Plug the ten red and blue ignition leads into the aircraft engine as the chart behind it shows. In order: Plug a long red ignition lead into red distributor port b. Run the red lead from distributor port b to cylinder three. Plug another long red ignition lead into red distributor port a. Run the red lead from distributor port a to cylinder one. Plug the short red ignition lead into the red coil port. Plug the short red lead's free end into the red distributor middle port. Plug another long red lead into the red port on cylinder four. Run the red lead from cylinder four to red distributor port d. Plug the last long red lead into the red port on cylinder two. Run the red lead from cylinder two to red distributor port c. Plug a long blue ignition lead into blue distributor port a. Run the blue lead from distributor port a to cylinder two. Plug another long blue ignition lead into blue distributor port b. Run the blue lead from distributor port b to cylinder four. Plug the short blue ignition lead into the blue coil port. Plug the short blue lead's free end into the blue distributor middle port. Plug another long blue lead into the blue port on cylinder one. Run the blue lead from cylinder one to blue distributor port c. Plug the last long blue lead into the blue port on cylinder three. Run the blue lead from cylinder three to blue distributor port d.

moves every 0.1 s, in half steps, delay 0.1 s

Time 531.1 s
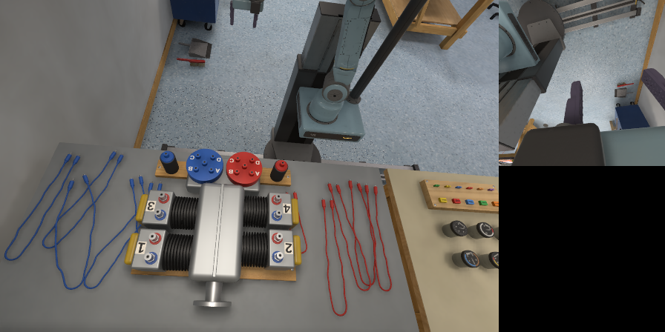C562 R514636471500600500400500504072e595587463

hold
B500497500
B500488500
B500475500
B500464500
B500454500
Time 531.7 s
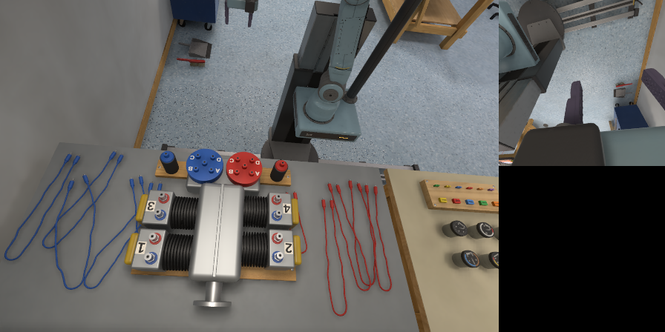C562 R507636471500600500400500504072e590587463

B500447500
B500440500
B501438500
B501437500
B500439500
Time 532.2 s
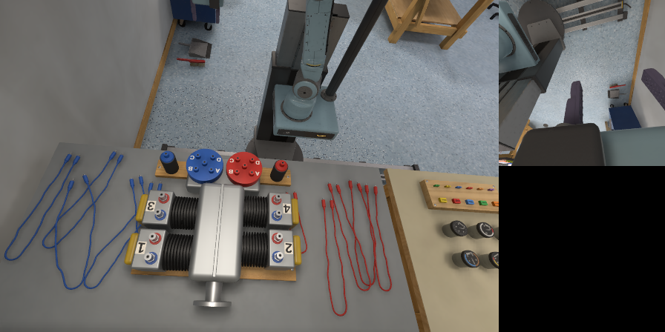C562 R477636472500600500400500504072e561587464

B500444500
B500452500
B500460500
B500471500
B500483500
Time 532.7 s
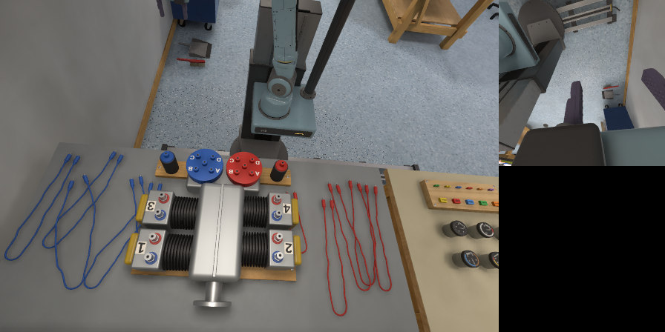C562 R449636474500600500400501504072e532587465

hold
hold
hold
hold
hold
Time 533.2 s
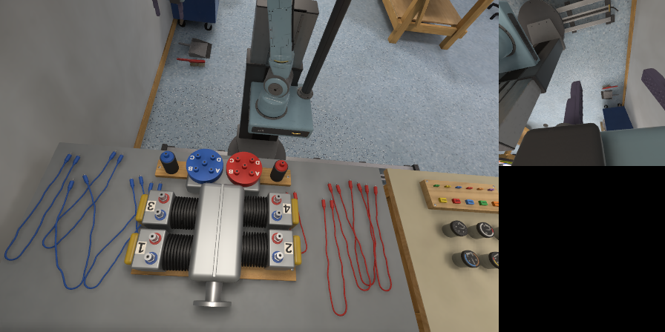C562 R447636474500600500400500504072e528587465

hold
R528498470503500501460
R559496440504500499460
R576492423507500500460
R576492423509500499460
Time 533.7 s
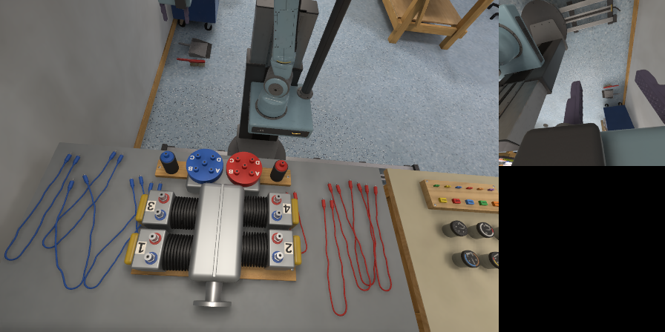C562 R455635465500600502400500504059e535586463

R573492426509500499469
R575492422509500499500
R575492424509500499500
R575492424509500499500
R575492422509500499500e553504486
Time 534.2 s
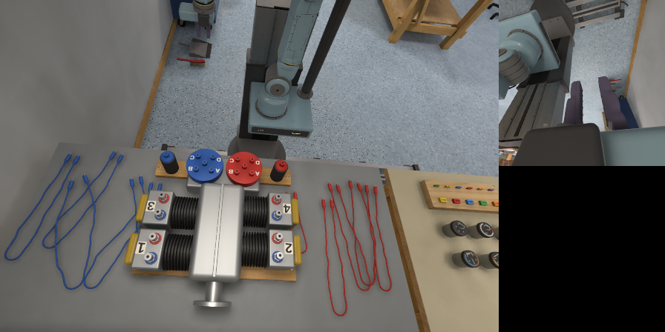C562 R476633445501599511400500504021e554585457

R574492423509500499500e546506486
R575492422511502498500
R575494424511502498500
R574494423509500499500
R575496422509500499500
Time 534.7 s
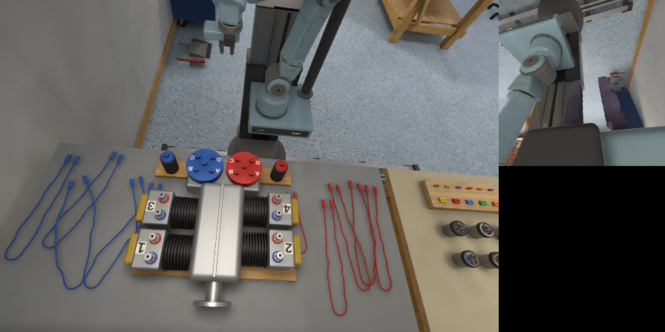C562 R497631424501598521400500505021e566587455

R577502421509500499500e510502493
R574508423509500499500e499500491
R574514423509500499500e486498493
R572520424509500499500
R568526429509500499500
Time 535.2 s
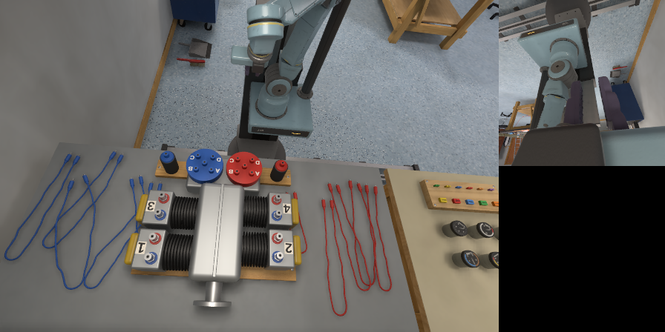C562 R518633403501596529400500504021e567587454

R566532430509500499500
R555530442506500498500
R543528453503500498500
R536526460503502498500e393508475
R537528459503502498500e408516458
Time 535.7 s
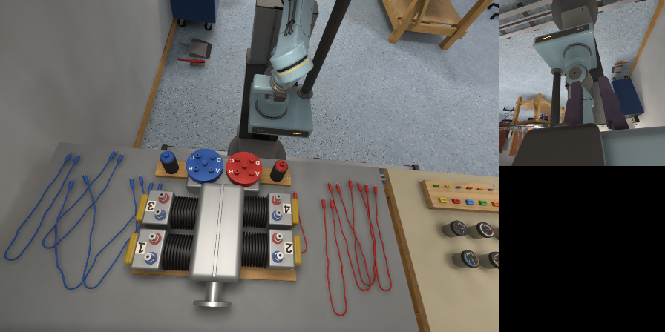C562 R533641388501593536400500504021e543586451

R543536453504500499500
R548544449506500498500
R554554443506500498500
R559560440507500500500
R562564438507500500500
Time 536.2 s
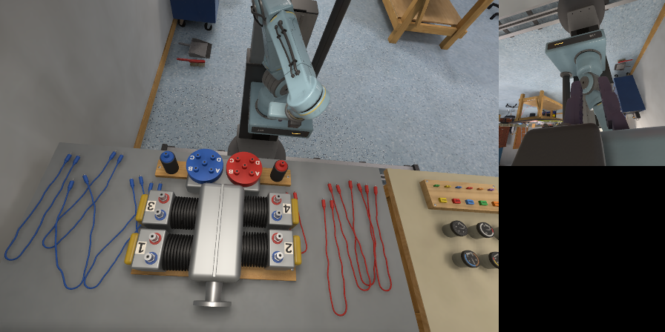C562 R546652374502591541400500505021e522593433

R561564436506500498500
R561564436506500498500
R559564437506502498500
R559564437506502498500e514566402
R560564434507500500500e524572403
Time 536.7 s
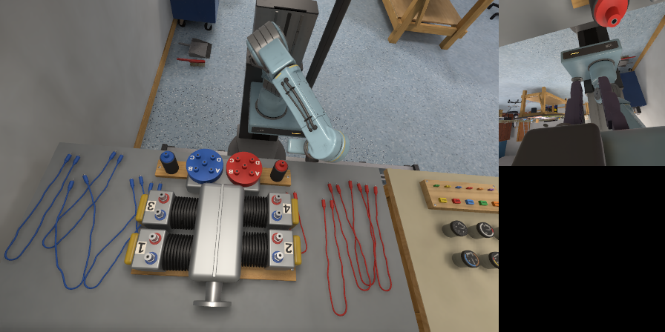C562 R563670357502588548400500505021e521607404

R560564434507500500500
R561564436506500498500
R559564437506500498500
R559564437508500497500
R559562437506502498500
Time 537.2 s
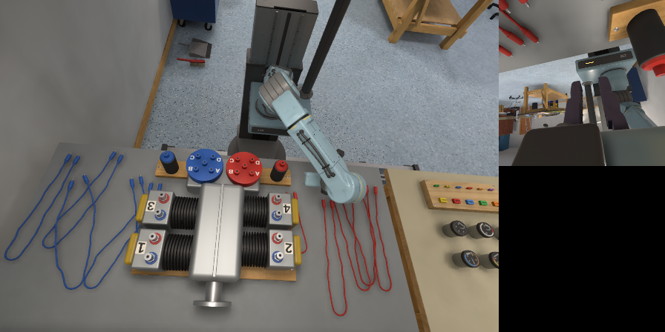C562 R580687340502584555400500504021e532627380

R560564434507502500500
R556564439507500500500
R547566448506500498500
R529566464
R511564481e514554481
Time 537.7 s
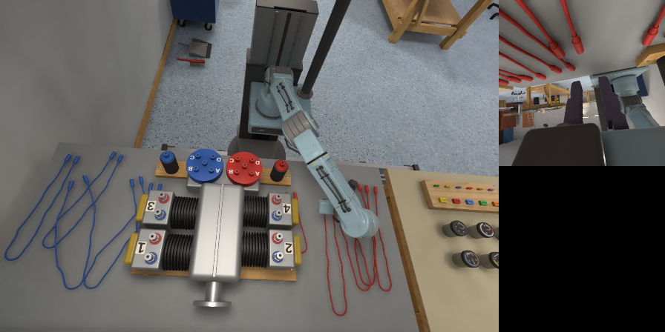C562 R596705325503580560400499505021e554650366

R500542493e497532488
R498516497
hold
hold
R498512516513498498500
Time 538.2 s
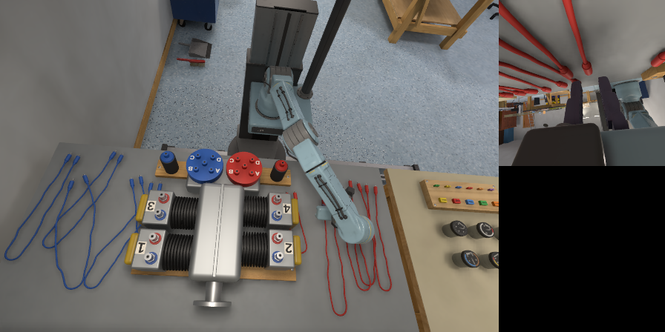C562 R596712324503580560400500505021e555658363

R501524531525498498500
R500530526522498500500
R499526517512500500500
R498524508
R498522504
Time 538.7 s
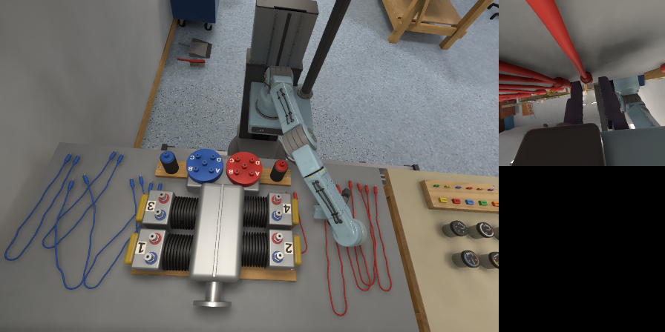C562 R596718329503571571400500504021e556663362

hold
R501508502
hold
hold
R501508502500500500490
R501508502500500500490
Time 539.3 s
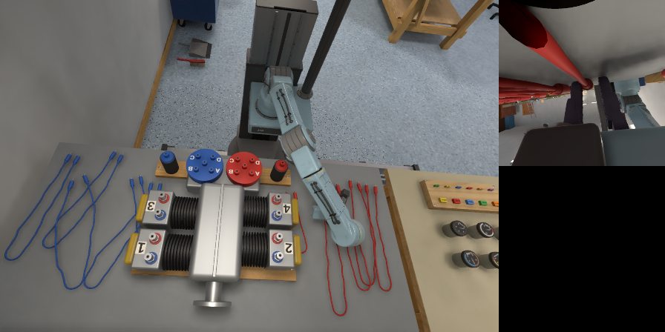C562 R596720329503571571400500505021e555663362

R501508502500498500490
R501508502500498500484
hold
hold
R501488502
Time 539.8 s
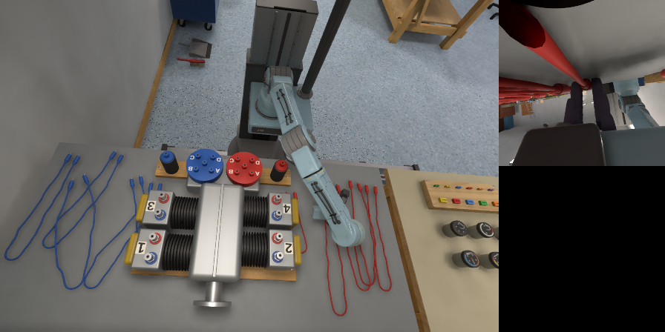C562 R596720329503571571400500504012e555663362

R501452502
R494420502495502503500
R484408501489506505500e477430520
R473416503482508509500e460424526
R464422504474510512500
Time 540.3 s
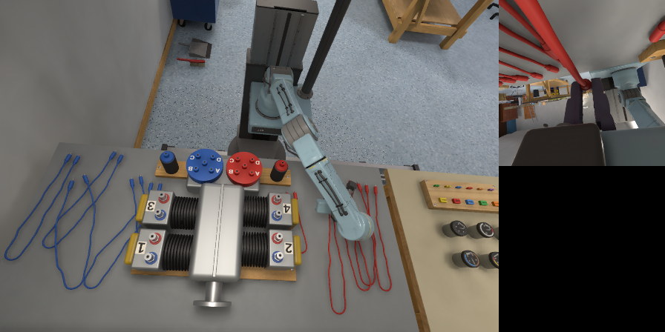C562 R594703330503575567400498507012e554653365

R461428506471512514500
R457430504471514514500
R456434505470512513500
R454440506468512514500
R449446507469512515500e461434554
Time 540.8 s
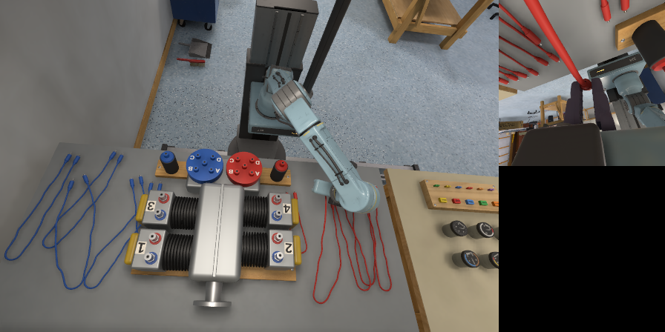C562 R583684331499590543403489520012e542630376

R445454507471512514500
R441460508471512514500
R439464509471514514500
R436470509469514515500
R433476511469512515500
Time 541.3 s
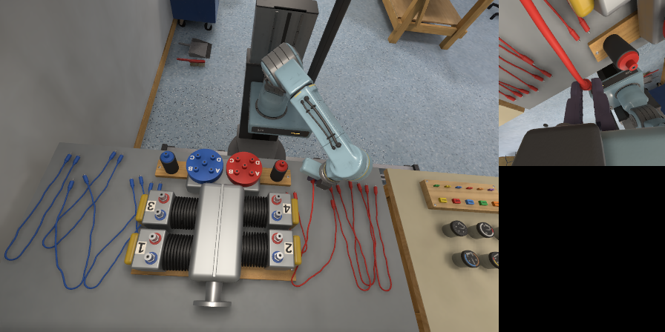C562 R567673333490598517408484536012e532613392

R431478512469512515500e473456568
R429480513469512515500
R427484512471512514500
R427486512468512514500
R424488512468512514500
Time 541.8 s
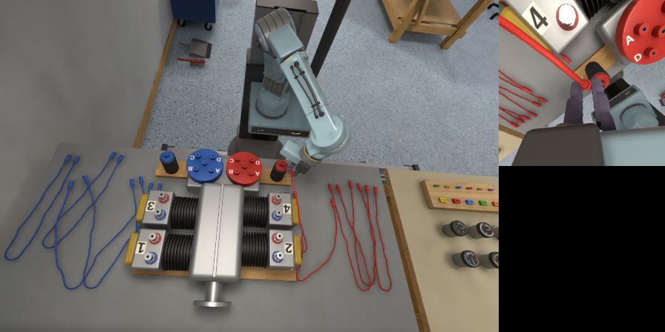C562 R548668336477597491415484550012e526601411

R422490513469514515500e498470566
R422490516469514515500e503474563
R423490515471512514500
R423490515471512514500
R423490515469514515500
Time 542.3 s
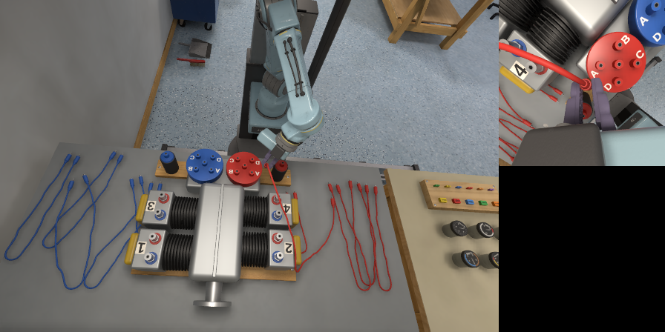C562 R527665339462587468424490564012e526593428

R423494515469512515500
R424502516469512515500
R441520512476510511500
R468540506487506506500
R489540502
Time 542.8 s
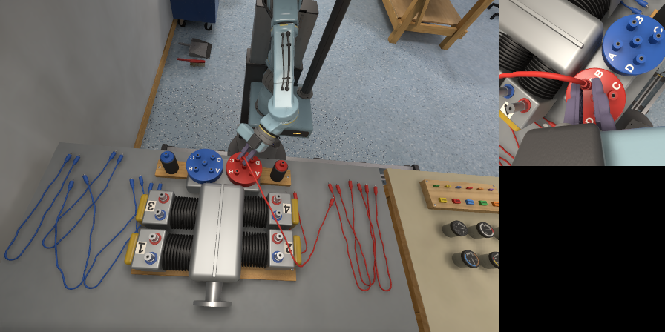C562 R509668343449572453431499573012e531589438

R498522501
hold
hold
hold
R492506496495500496500e486504497
R487512492492500496500
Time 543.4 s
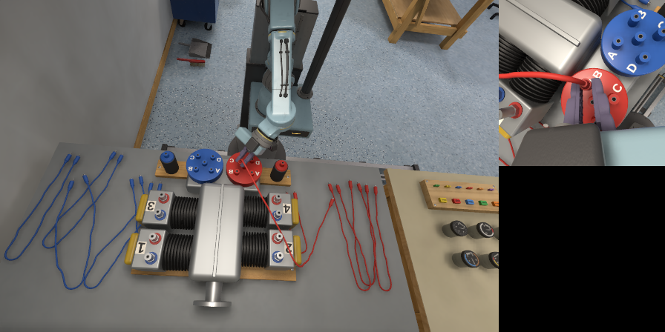C562 R508672343448571452432499573012e529590435

R489522495495500496500
R499528498
R500526500
R500520500
R500518500
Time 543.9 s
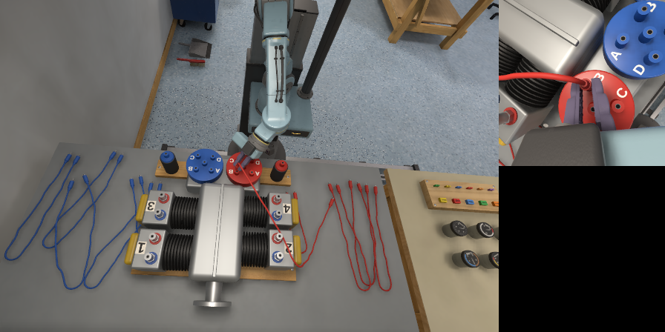C562 R506678342450571450432503573012e525592432

R500518500
R500520500
R500520500
R500516500
hold
